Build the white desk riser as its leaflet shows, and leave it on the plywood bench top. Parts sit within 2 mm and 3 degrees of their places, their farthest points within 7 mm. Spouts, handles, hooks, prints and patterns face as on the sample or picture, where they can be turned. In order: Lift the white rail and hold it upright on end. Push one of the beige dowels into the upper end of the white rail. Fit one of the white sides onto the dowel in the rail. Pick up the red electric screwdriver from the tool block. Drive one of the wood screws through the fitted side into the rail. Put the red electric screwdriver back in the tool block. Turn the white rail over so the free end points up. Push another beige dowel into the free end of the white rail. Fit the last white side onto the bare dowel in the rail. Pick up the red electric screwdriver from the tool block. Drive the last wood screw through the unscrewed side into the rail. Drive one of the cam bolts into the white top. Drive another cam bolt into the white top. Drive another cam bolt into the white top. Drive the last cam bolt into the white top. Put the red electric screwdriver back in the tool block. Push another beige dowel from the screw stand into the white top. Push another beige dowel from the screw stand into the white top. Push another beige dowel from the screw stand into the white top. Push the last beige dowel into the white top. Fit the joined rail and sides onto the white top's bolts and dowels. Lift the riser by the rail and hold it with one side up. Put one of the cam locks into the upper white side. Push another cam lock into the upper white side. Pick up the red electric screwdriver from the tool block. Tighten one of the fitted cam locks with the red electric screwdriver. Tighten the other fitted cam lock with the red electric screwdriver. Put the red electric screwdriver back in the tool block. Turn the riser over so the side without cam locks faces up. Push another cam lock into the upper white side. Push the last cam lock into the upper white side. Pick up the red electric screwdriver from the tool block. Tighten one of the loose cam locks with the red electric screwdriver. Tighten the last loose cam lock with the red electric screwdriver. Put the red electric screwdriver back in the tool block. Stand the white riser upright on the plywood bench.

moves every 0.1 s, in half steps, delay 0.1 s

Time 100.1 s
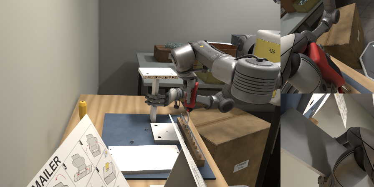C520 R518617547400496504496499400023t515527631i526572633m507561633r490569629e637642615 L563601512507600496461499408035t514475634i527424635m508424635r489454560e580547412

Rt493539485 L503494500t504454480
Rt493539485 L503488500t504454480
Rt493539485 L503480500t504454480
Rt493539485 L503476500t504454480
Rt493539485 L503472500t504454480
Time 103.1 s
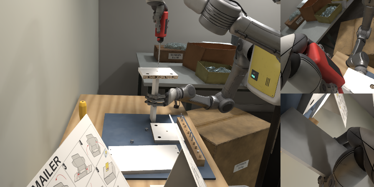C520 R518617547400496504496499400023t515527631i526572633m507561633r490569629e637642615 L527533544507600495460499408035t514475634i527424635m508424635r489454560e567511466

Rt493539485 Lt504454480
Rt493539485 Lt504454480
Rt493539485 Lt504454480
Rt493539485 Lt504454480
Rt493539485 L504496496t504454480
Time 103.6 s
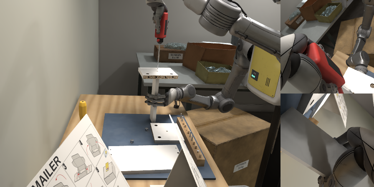C520 R518617548400496504496499400023t515527631i526572633m507561633r490569629e637642615 L527534544507600496460499408035t514475634i527424635m508424635r489454560e567511466

Rt493539485 L504496496t504454480
Rt493539485 L504496496t504454480
Rt493539485 Lt504454480
Rt493539485 Lt504454480
Rt493539485 Lt504454480i496526491
Rt493539485 L503498497t504454480
Rt493539485 L501502496501500499500t504454480
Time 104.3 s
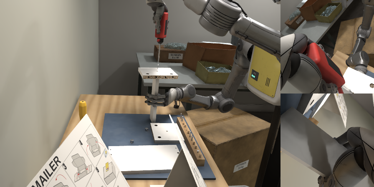C520 R518617548400496504496499400023t515527631i526572633m507561633r490569629e637642615 L527534544507600496460499408035t514475634i526424635m508424635r489454560e567511465

Rt493539485 L501506496t504454480
Rt493539485 L501508496503500500500t504454480
Rt493539485 L501510496t504454480
Rt493539485 L503510494t504454480
Rt493539485 L503512497t504454480
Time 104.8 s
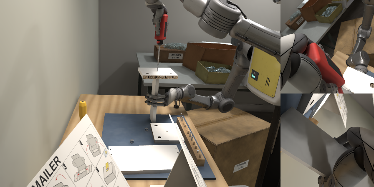C520 R518617548400496504496499400023t515527631i526572633m507561633r490569629e637642615 L527536543507600497460500408035t514475634i526424635m508424635r489454560e567513464

Rt493539485 L503514497t504454480
Rt493539485 L503514497t504454480
Rt493539485 L503510497t504454480
Rt493539485 L503504497t504454480
Rt493539485 L503500497t503454480
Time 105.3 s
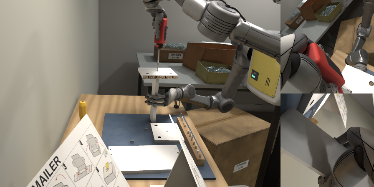C520 R518617548400496504496499400023t515527631i526572633m507561633r490569629e637642615 L527540543507600497460500408035t514475634i526424635m508424635r489454560e566515462

Rt493539485 Lt503454480
Rt493539485 Lt503454480
Rt493539485 Lt503454480
Rt493539485 Lt503454480
Rt493539485 Lt503454480
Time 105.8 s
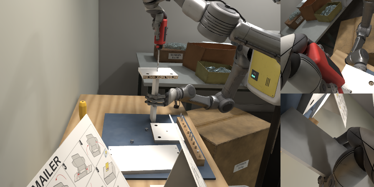C520 R518617548400496504496499400023t515527631i526572633m507561633r490569629e637642615 L527541543507600497460500408035t514475634i526424635m508424635r489454560e566516462

Rt493539485 L504498499t503454480
Rt493539485 L504500499t503454480
Rt493539485 L503504497t503454480
Rt493539485 L503506497t503454480
Rt493539485 L503510497t503454480
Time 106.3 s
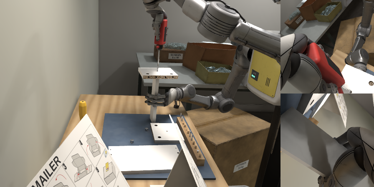C520 R518617548400496504496499400023t515527631i526572633m507561633r490569629e637642615 L527541543507600497460500408035t514475634i526424635m508424635r489454560e566516462

Rt493539485 L501512499t503454480
Rt493539485 Lt503454480
Rt493539485 Lt503454480
Rt493539485 L500514497t503454480
Rt493539485 Lt503454480
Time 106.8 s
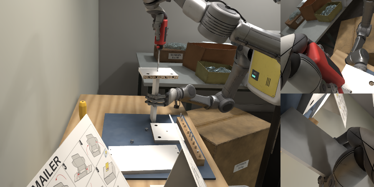C520 R518617548400496504496499400023t515527631i526572633m507561633r490569629e637642615 L527541543507600497461500408035t514475634i526424635m507424635r489454560e566516462

Rt493539485 Lt503454480
Rt493539485 Lt503454480
Rt493539485 L500514497t503454480
Rt493539485 Lt503454480
Rt493539485 Lt503454480
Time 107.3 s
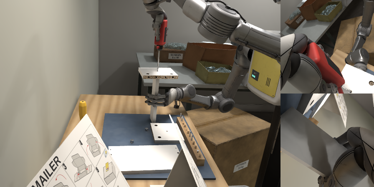C520 R518617548400496504496499400023t515527631i526572633m507561633r490569629e637642615 L527542543507600497461500408035t514475634i526424635m507424635r489454560e566516461

Rt493539485 L501514499t503454480
Rt493539485 Lt503454480e500502500
Rt493539485 Lt503454480
Rt493539485 Lt502454480
Rt493539485 L501514499t502454480
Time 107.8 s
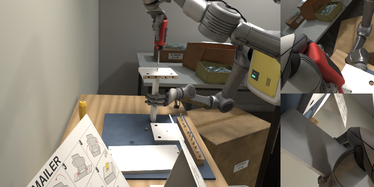C520 R518617548400496504496499400023t515527631i526572633m507561633r490569629e637643615 L527542543507600497461500408035t514475634i526424635m507424635r489454560e566516461

Rt493539485 Lt502454480
Rt493539485 L501514499t502454480
Rt493539485 Lt502454480
Rt493539485 L500514497t502454480
Rt493539485 Lt502454480
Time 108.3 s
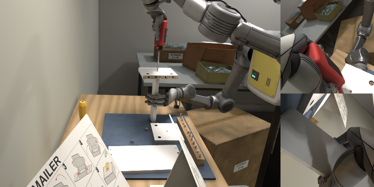C520 R518617548400496504496499400023t515527631i526572633m507561633r490569629e637643615 L527542543507600497461500408035t514475634i526424635m507424635r489454560e566516461

Rt493539485 L501514499t502454480
Rt493539485 Lt502454480
Rt493539485 L501514499t502454480
Rt493539485 Lt502454480
Rt493539485 L503516497t502454480
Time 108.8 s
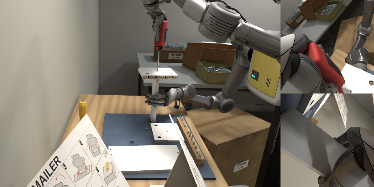C520 R518617548400496504496499400023t515527631i526572633m507561633r490569629e637643615 L527543543507600497461500408035t514475634i526424635m507424635r489454560e566516461

Rt493539485 Lt502454480
Rt493539485 L500516497t502454480m498525490
Rt493539485 Lt502454480
Rt493539485 Lt502454480
Rt493539485 L501516499t502454480
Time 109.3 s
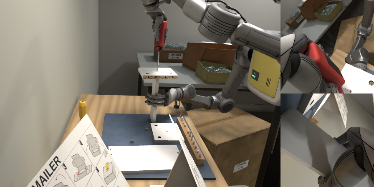C520 R518617548400496504496499400023t515527631i526572633m507561633r490569629e637643615 L527543543507600497461500408035t514475634i525424635m506424635r489454560e566516461

Rt493539485 Lt501454480
Rt493539485 L501516499t501454480
Rt493539485 Lt501454480
Rt493539485 L501516499t501454480
Rt493539485 Lt501454480
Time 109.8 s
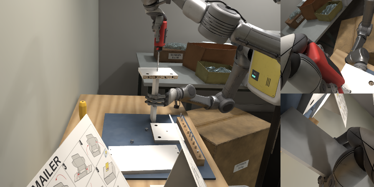C520 R518617548400496504496499400023t515527631i526572633m507561633r490569629e637643615 L527543543507600497461500408035t514475634i525424635m506424635r489454560e566516461

Rt493539485 L500516497t501454480
Rt493539485 L500518497t501454480
Rt493539485 Lt500454480
Rt493539485 Lt506453479
Rt493539485 Lt506453479
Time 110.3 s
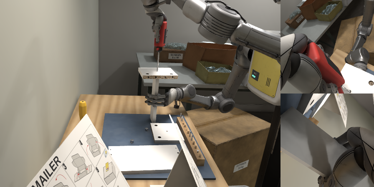C520 R518617548400496504496499400023t515527631i526572633m507561633r490569629e637643615 L527543543507600497461500408035t514475634i525424635m506424635r489454560e566517461

Rt493539485 L501518499t506453479
Rt493539485 Lt506454479
Rt493539485 Lt506453479
Rt493539485 Lt506454479
Rt493539485 L499518499t506454479
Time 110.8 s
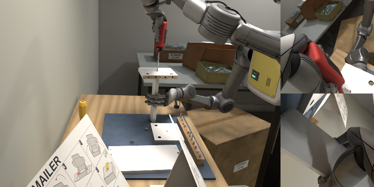C520 R518617548400496504496499400023t515527631i526572633m507561633r490569629e637643614 L527544543507600497461500408035t514475633i525424635m506424635r489454560e566517461

Rt493539485 Lt506454479
Rt493539485 L501518499t506454480
Rt493539485 L501518499t506454480
Rt493539485 Lt506453480
Rt493539485 L500520497t506453480
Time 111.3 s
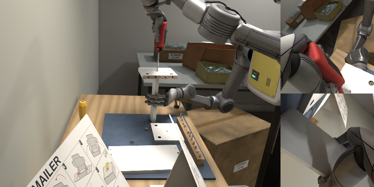C520 R518617548400496504496499400023t515527631i526572633m507561633r490569629e637643614 L527544543507600497462500408035t514475633i525424635m505424635r489454560e566517461

Rt493539485 Lt506453480
Rt493539485 Lt506454480
Rt493539485 L500520500t506454480
Rt493539485 Lt506454480
Rt493539485 L501520499t506453480
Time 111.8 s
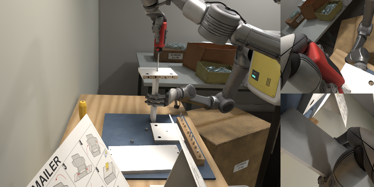C520 R518617548400496505495499400023t515527631i526572633m507561633r490569629e637643614 L527544543507600497462500408035t514476633i525424635m505424635r489454560e566517461

Rt493539485 L500520497t506453480
Rt493539485 L500522497t506453480
Rt493539485 L499524499t506454480
Rt493539485 L500526497t506454480
Rt493539485 L500530497t506454480
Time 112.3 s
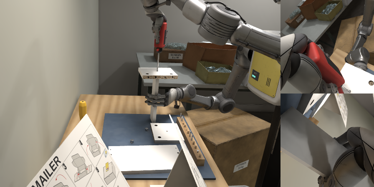C520 R518617548400496505495499400023t515527631i526572633m507561633r490569629e637643614 L527545543507600497462500408035t514475633i525424635m505424635r489454560e566518461

Rt493539485 Lt506454480
Rt493539485 L499530499t506454480
Rt493539485 Lt506454480
Rt493539485 Lt506453480
Rt493539485 Lt506453480
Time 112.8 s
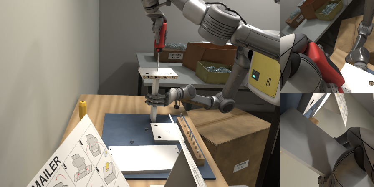C520 R518617548400496505495499400023t515527631i526572633m507561633r490569629e637643614 L527545543507600497462500408035t514475633i525424635m505424635r489454560e566518461

Rt493539485 Lt506454480
Rt493539485 Lt506454480
Rt493539485 Lt506454480
Rt493539485 Lt506453480
Rt493539485 Lt506453480
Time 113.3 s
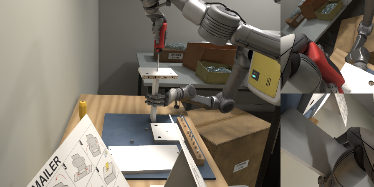C520 R518617548400496505495499400023t515527631i526572633m507561633r490569629e637643614 L527545543507600497462500408035t514475633i525424635m505424635r489454560e565518460

Rt493539485 Lt506454480
Rt493539485r500494498 Lt506454480
Rt493539485 Lt506454480
Rt493539485 Lt506454480
Rt493539485r500496499 Lt506454480
